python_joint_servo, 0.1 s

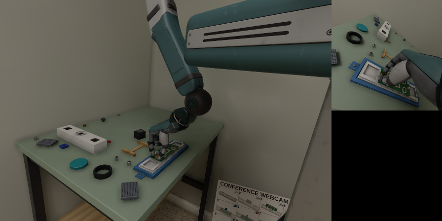R joints -19 78 137 -73 6, 325 111 837, 0 7 -100, 97 24 2, 7, tips 19 30 124, 17 61 125, 6 44 64. Torso joints 837. Base. Camera -107 387 1133, 79 -55 -26, -55 -83 8
arm.servo_j([-0.332, 1.364, 2.389, -1.277, 0.108])
arm.gripper.move(0.007)
arm.move_thumb(0.019, 0.030, 0.124)
arm.move_index(0.017, 0.061, 0.125)
arm.move_middle(0.006, 0.044, 0.064)
torso.move(0.837)
base.move(0.000, 0.000, 0.000)

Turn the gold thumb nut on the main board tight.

arm.servo_j([-0.398, 1.367, 2.393, -1.315, -0.354])
arm.gripper.move(0.009)
arm.move_index(0.017, 0.062, 0.125)
arm.move_middle(0.006, 0.044, 0.065)
